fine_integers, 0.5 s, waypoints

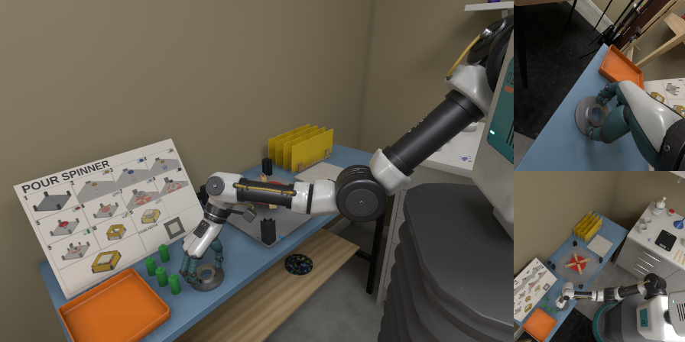R 561 -102 22, 0 0 -100, 50 87 0, 56, tips 15 11 124, 24 82 125, 6 82 125, -10 40 66, -22 39 60. Base. Camera 253 397 573, 27 -86 -44, -96 -28 -5
56101,-10233,2152,8096,30337,39,5584,1510,1140,12408,2376,8211,12507,611,8237,12517,-968,4048,6602,-2159,3878,5988,0,0,0

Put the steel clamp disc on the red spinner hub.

56096,-10232,2163,8094,30336,44,2499,1610,2861,12254,2306,7085,12446,614,6986,12387,-968,4048,6403,-2059,3978,5788,-13,1,-3
